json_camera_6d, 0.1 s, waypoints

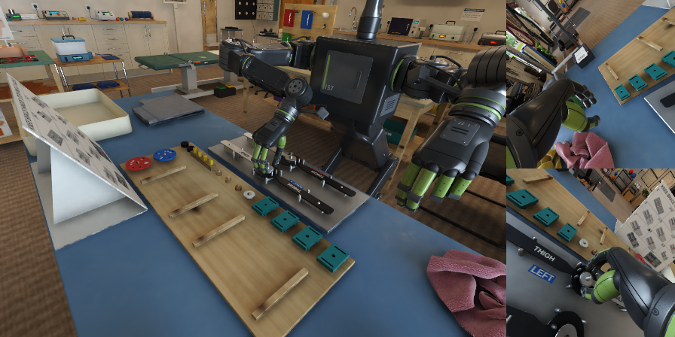R 46 -10 735, -7 84 53, -75 31 -59, 34, tips 15 23 124, 24 72 125, 7 72 125, -10 40 64, -22 41 57. L 269 47 423, -4 84 54, 75 -34 57, 24, tips 15 -27 125, 24 -67 125, 6 -67 125, -10 -40 66, -21 -39 60. Base. Camera 440, 4 -84 -55
{"right": {"position": [0.046, -0.010, 0.735], "rotation": [0.660, 0.440, -0.609, -0.748, 0.312, -0.586], "gripper": 0.034, "thumb": [0.015, 0.023, 0.124], "index": [0.024, 0.072, 0.125], "middle": [0.007, 0.072, 0.125], "ring": [-0.010, 0.040, 0.064], "little": [-0.022, 0.041, 0.057]}, "left": {"position": [0.269, 0.047, 0.423], "rotation": [-0.660, -0.428, 0.618, 0.750, -0.335, 0.570], "gripper": 0.024, "thumb": [0.015, -0.027, 0.125], "index": [0.024, -0.067, 0.125], "middle": [0.006, -0.067, 0.125], "ring": [-0.010, -0.040, 0.066], "little": [-0.021, -0.039, 0.060]}, "base": [0.000, 0.000, 0.000]}

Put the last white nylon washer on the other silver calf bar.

{"right": {"position": [0.045, -0.011, 0.734], "rotation": [0.660, 0.439, -0.609, -0.748, 0.312, -0.586], "gripper": 0.036, "thumb": [0.015, 0.021, 0.124], "index": [0.024, 0.072, 0.125], "middle": [0.007, 0.073, 0.126], "ring": [-0.010, 0.040, 0.065], "little": [-0.022, 0.040, 0.058]}, "left": {"position": [0.268, 0.048, 0.423], "rotation": [-0.660, -0.428, 0.617, 0.750, -0.336, 0.570], "gripper": 0.024, "thumb": [0.015, -0.027, 0.124], "index": [0.024, -0.067, 0.125], "middle": [0.006, -0.067, 0.125], "ring": [-0.010, -0.040, 0.066], "little": [-0.021, -0.039, 0.058]}, "base": [-0.001, 0.000, 0.000]}
